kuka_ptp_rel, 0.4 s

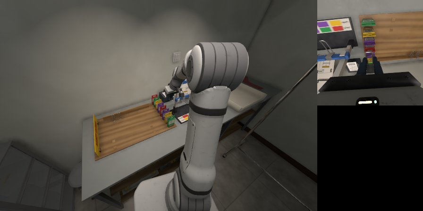R joints 15 14 108 16 43 -39, 581 -94 247, 31 12 -94, -24 97 4, 19. Torso joints 526. Base. Head -14 41. Camera 5 129 715, 73 -18 -66, -24 -97 0

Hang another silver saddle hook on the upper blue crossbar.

PTP_REL {A1 10.68, A2 -0.24, A3 -6.42, A4 1.02, A5 10.28, A6 -9.66}
GRIP(0.0)
